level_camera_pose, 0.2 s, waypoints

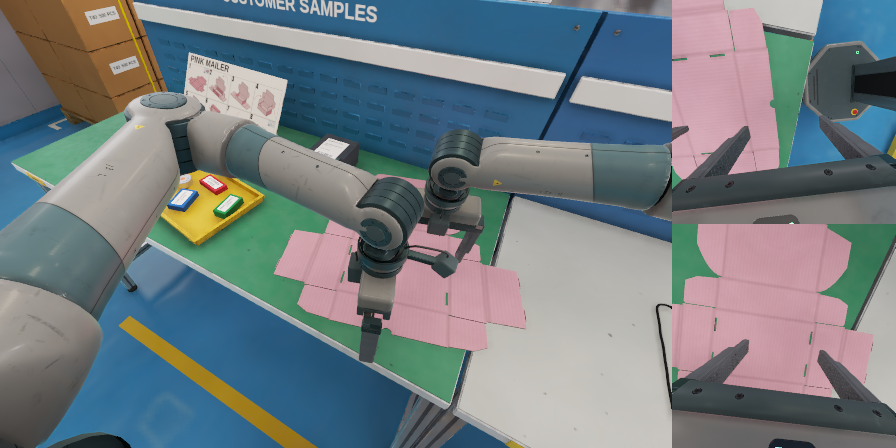R 191 523 441, 5 99 16, 97 0 -25, 128. L 64 525 282, 0 100 0, -20 0 -98, 128. Base. Head 14 45. Camera 611, 0 71 70, 100 0 0
R548631360505599516597500475128 L516631320500600500480500402128 B500500500 E500500

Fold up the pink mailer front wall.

R548635360505598517597500475116 L516637320500600500480500402088
